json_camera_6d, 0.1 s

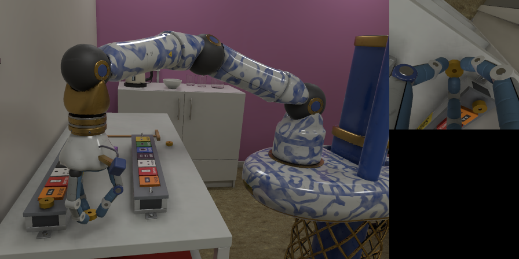R -187 145 541, -7 96 27, -96 1 -29, 20, tips 0 -17 147, 15 9 147, -17 10 147. Base. Camera 1214, 6 -96 -28
{"arm": {"position": [-0.187, 0.145, 0.541], "rotation": [0.281, 0.280, -0.918, -0.957, 0.011, -0.290], "gripper": 0.020, "thumb": [0.000, -0.017, 0.147], "index": [0.015, 0.009, 0.147], "middle": [-0.017, 0.010, 0.147]}, "base": [0.000, 0.000, 0.000]}

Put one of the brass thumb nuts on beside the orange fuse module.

{"arm": {"position": [-0.173, 0.111, 0.544], "rotation": [0.345, 0.283, -0.895, -0.936, 0.038, -0.349], "gripper": 0.006, "thumb": [0.000, -0.010, 0.144], "index": [0.006, 0.003, 0.143], "middle": [-0.008, 0.004, 0.143]}, "base": [0.000, 0.000, 0.000]}
